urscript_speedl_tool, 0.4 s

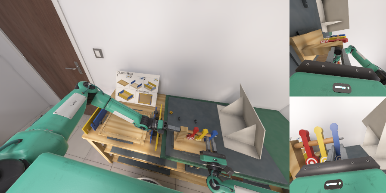R 387 579 247, 19 -26 95, 98 1 -20, 16. L 196 548 290, 98 3 -22, -4 -95 -31, 22. Base. Camera 720, 0 68 73, 100 0 0

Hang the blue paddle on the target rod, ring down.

speedl(in_tool([-0.001, -0.001, -0.009, 0.00, 0.00, 0.00]), a=5) # right
rq_move(146) # right
speedl(in_tool([0.000, 0.000, 0.000, 0.00, 0.00, 0.00]), a=5) # left
rq_move(254) # left
set_base([0.000, 0.000, 0.000])
